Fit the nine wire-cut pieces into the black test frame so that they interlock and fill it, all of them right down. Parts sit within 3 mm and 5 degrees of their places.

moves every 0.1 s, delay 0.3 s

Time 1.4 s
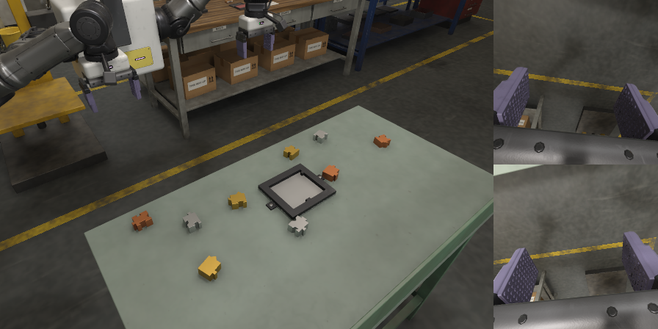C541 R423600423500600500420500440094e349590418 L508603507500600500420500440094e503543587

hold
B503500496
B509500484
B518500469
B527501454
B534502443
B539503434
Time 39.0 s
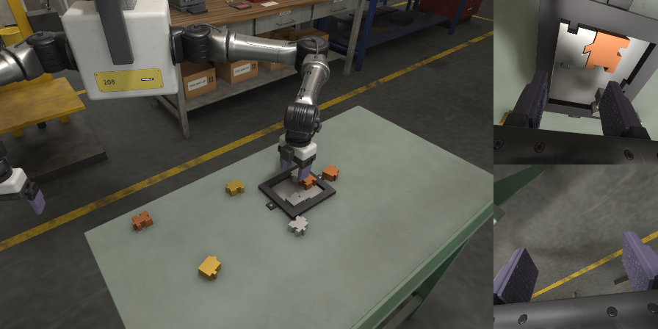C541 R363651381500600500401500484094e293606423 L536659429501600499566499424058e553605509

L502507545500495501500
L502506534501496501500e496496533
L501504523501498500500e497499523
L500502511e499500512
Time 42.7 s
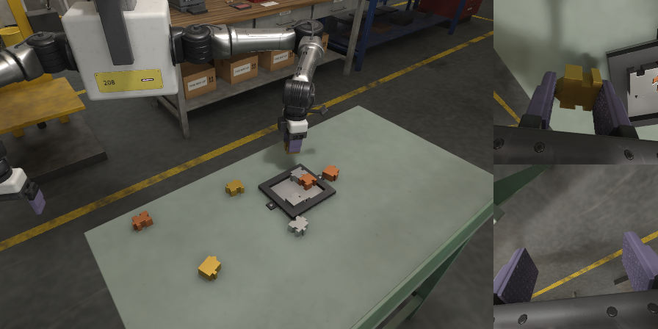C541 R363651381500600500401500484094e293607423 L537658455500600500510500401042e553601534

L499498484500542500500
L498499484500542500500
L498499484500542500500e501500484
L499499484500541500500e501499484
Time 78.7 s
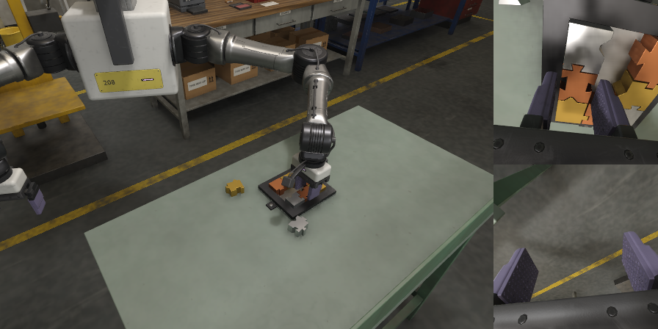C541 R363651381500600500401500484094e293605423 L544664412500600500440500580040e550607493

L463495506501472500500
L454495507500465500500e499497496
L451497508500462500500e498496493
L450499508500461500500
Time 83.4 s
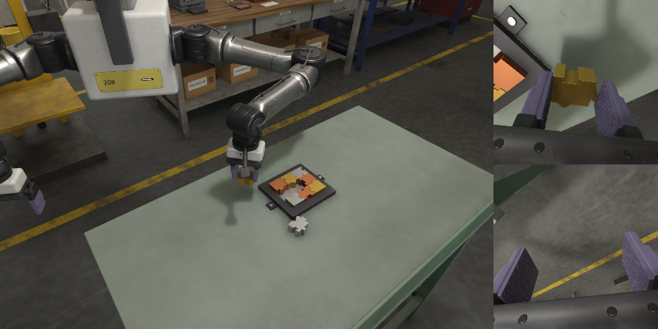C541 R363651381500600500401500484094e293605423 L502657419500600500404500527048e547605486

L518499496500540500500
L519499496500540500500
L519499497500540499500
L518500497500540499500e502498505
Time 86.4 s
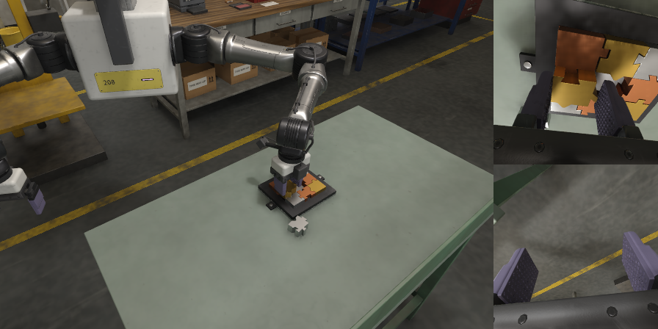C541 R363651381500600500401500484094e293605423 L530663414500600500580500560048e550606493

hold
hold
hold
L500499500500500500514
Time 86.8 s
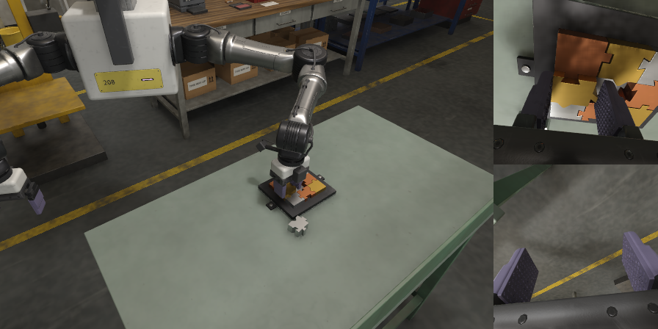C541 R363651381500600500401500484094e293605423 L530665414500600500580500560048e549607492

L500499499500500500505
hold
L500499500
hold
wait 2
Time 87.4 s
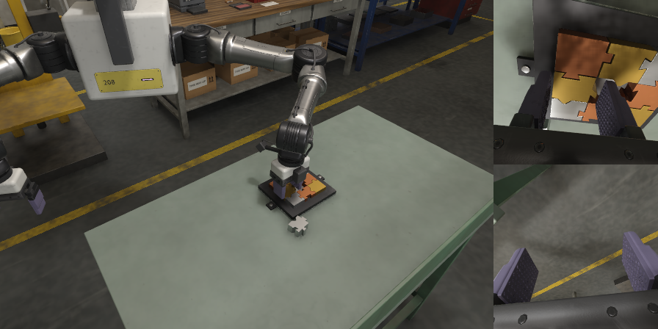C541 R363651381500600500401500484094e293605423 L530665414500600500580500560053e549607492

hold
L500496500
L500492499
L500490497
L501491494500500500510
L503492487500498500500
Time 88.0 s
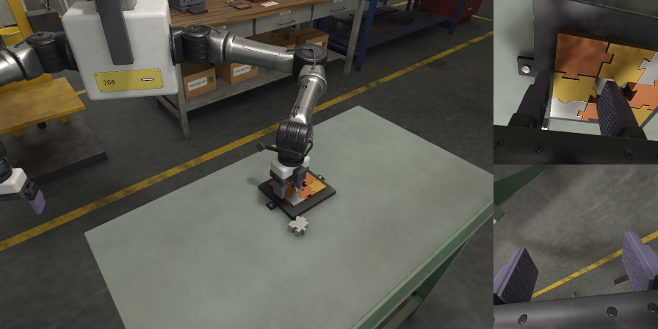C541 R363651380500600500401500484094e293605423 L530664414500600500580500560053e549607492

L505492478500496500500
L507493467500495500500
L508496459500494500500e485496466
L509502456500493499500
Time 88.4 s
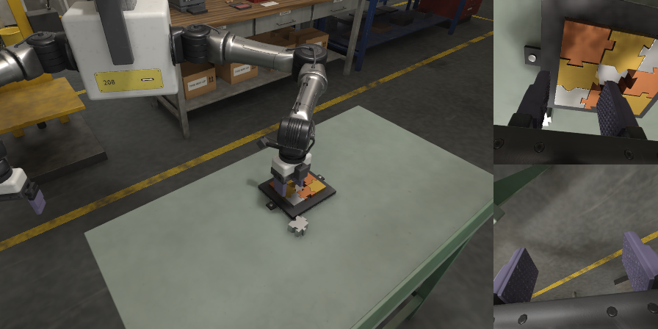C541 R363651381500600500401500484094e293605423 L531661411500600500580500560053e549606490

L509506458499493499500
L506508468499494500500
L504508480500496500500
L502505491
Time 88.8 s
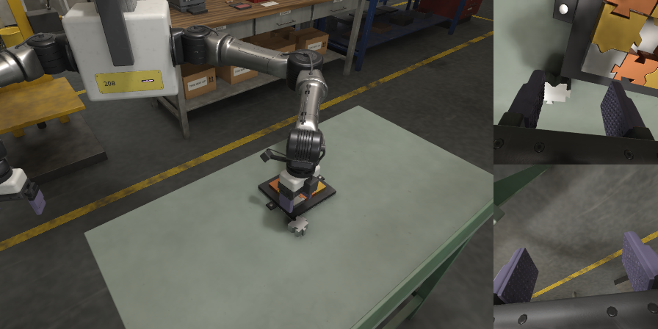C541 R363651380500600500401500484094e293606423 L535659395500600501574500567063e542605476

hold
L501500500
hold
L501501500
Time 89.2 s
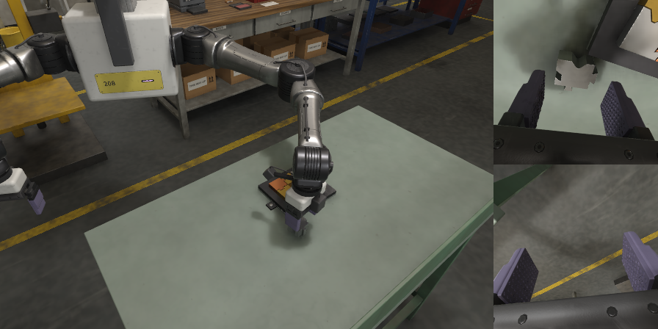C541 R363651380500600500401500484094e293606423 L536662385499600501570500572063e536607466

L501508500
L501515500500500500492
L501515500
L500511500
L500506499
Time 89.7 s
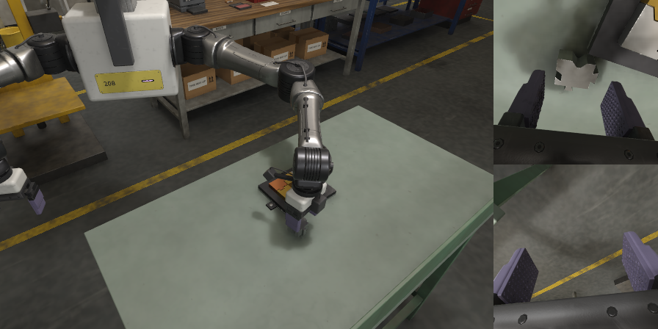C541 R363651380500600500401500484094e293606423 L537663385500600500570500572063e536608466

hold
hold
L500500500500500500460
L500500501500500500460
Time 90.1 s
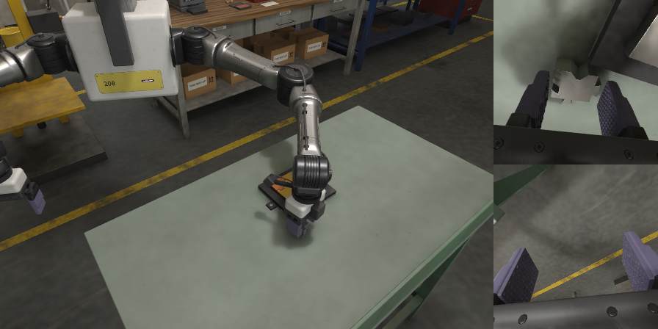C541 R363651381500600500401500484094e293606423 L537668385500600500570500572055e536610466

L500500501500500500460
L500500500500500500490
L500499500500500500490
L500493500500500500490
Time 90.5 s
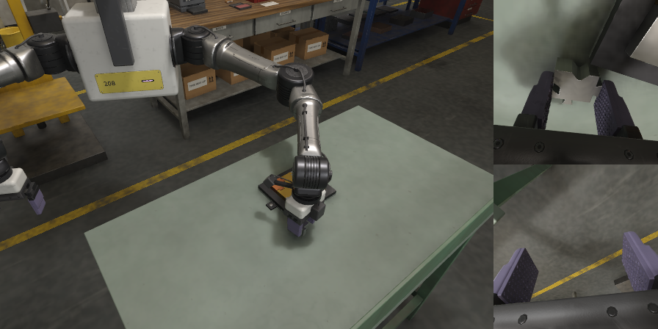C541 R363651380500600500401500484094e293606423 L537668385500600500570500572047e536610466

L500485500
L500477499
L501474499
L501482500
L500493500
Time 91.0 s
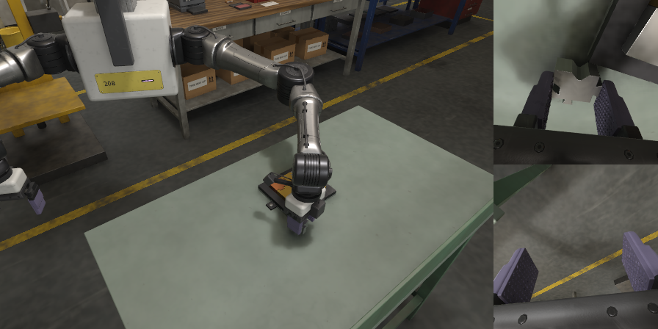C541 R363651381500600500401500484094e293606423 L537666385500600500570500572047e536609466

hold
hold
hold
hold
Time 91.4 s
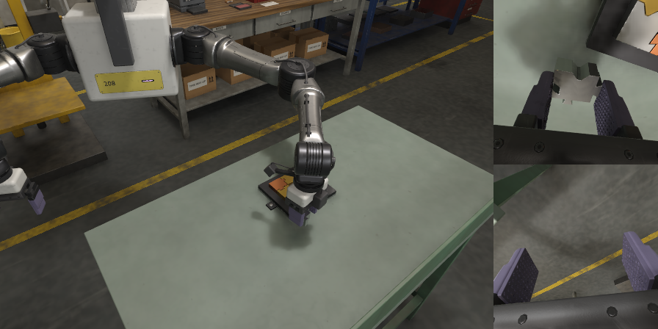C541 R363651381500600500401500484094e293606423 L537659385500600500570500572047e537607466

L502496512500502500500
L503492526500504500500
L505491541500505500500e524492540
L505494550500506500500e525493548
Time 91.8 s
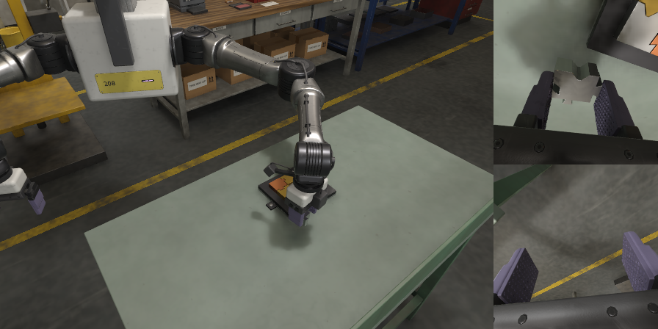C541 R363651380500600500401500484094e293606423 L537659385500600500570500571047e537607466

L505500554500507500500e523498551
L504505552500507501500e519500551
L503507540501506501500
L502505526501504500500
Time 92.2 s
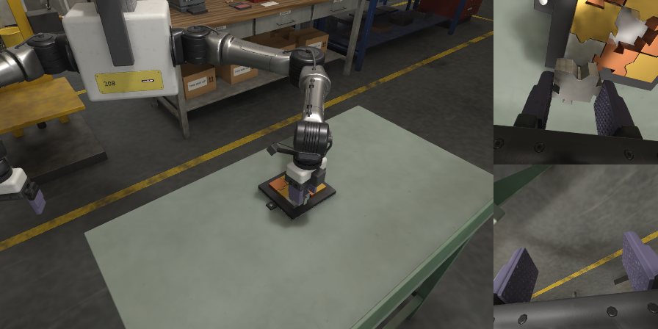C541 R363651381500600500401500484094e293606423 L539656404501600499576500565047e546604482

L501502510
L500500502
hold
hold
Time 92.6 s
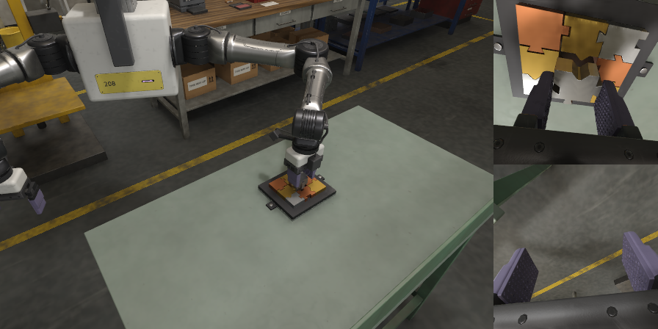C541 R363651381500600500401500484094e293606423 L540659419501600500580500560047e551605498

L501503500e500496501
L500506500
L500506500
L500505500
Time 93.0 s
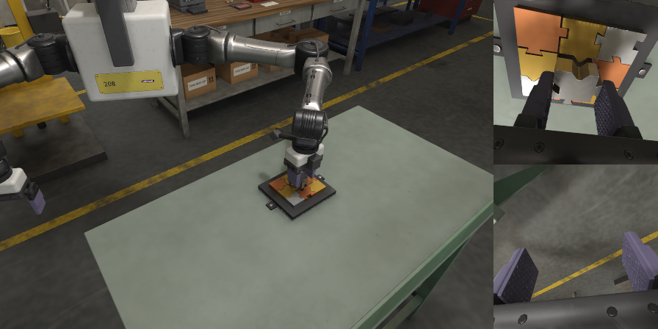C541 R363651381500600500401500484094e293606423 L540659419500600500580500560047e551605499

hold
hold
hold
L500502500
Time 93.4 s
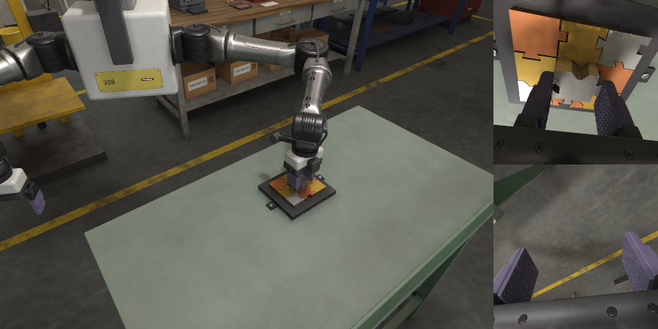C541 R363651381500600500401500484094e293605423 L540662419500600500580500560047e551604499

L500506500
L500508500
L501507500
L501504500
hold
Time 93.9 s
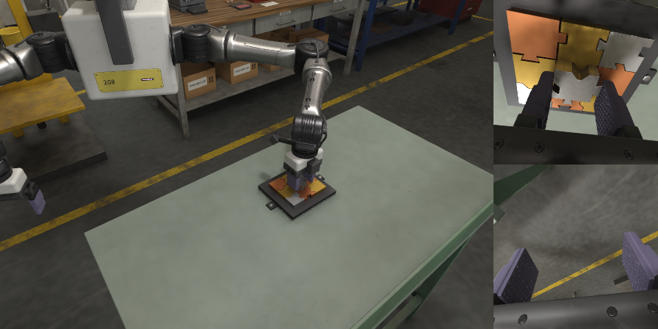C541 R363651381500600500401500484094e293605423 L540663419500600500580500560047e551605499

L500499500
hold
L500500500500500500514
L500500500500500500505
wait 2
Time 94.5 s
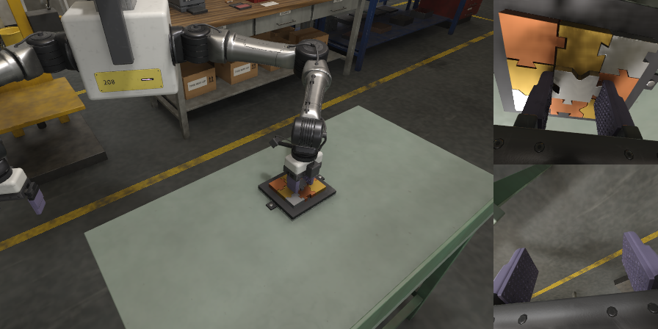C541 R363651381500600500401500484094e293605423 L540665419500600500580500560047e551605499

hold
L500500500
hold
hold
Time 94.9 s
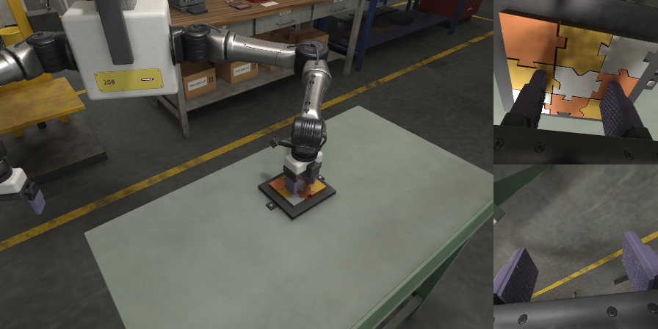C541 R363651380500600500401500484094e293605423 L540665419500600500580500560061e551605499

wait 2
L500492500
L500485500
L499483502
L496485505500500500540
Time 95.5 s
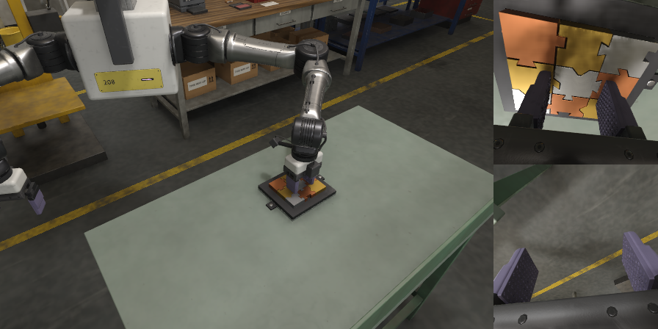C541 R363651381500600500401500484094e293605423 L540665419500600500580500560052e551605499

L492484510500500500540
L487482516500500500540
L481476525500500501540
L477470531500500501536
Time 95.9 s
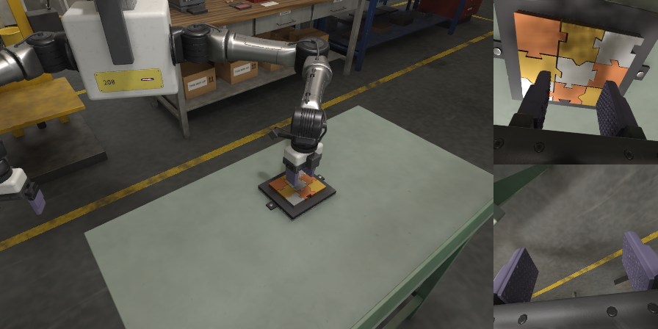C541 R363651380500600500401500484094e293605423 L539658420501600500580500560052e552604500

L475467533
L475469531
L480476524501500500500
L488485515
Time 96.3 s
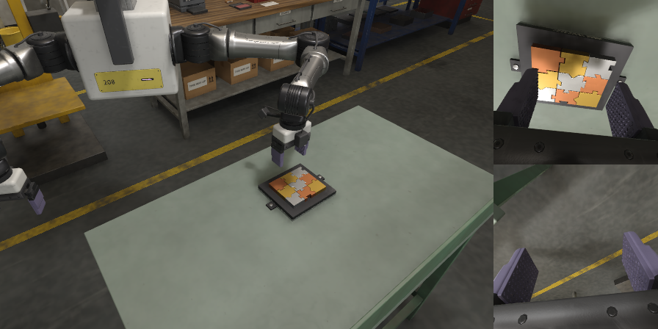C541 R363651381500600500401500484094e293605423 L530647431500600499580500560081e553602509

L494493507
hold
L500500500
hold
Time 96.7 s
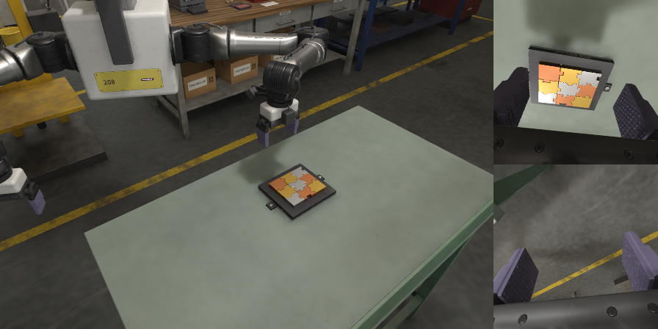C541 R363651381500600500401500484094e293605423 L523638440501600500580500560094e554600515

hold
hold
hold
hold
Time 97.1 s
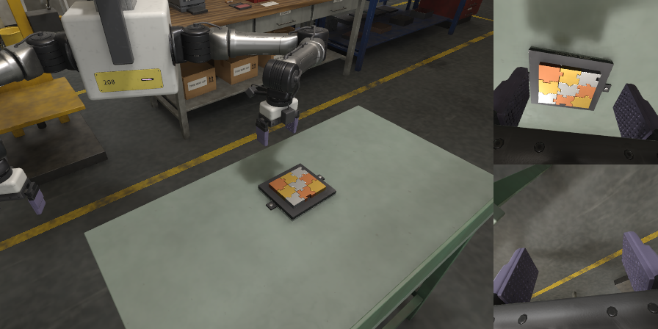C541 R363651381500600500401500484094e293605423 L523637440500600500580500560094e554600516

hold
hold
hold
hold
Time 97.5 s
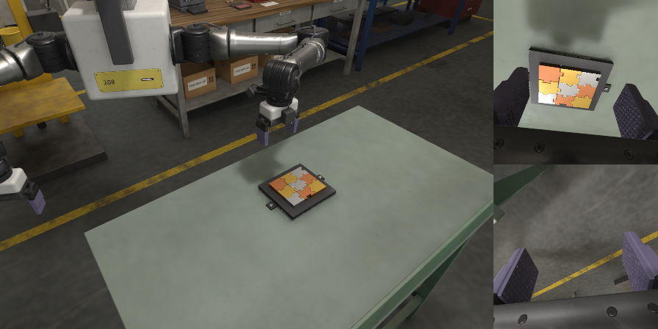C541 R363651380500600500401500484094e293605423 L523637440500600500580500560094e554600516

done
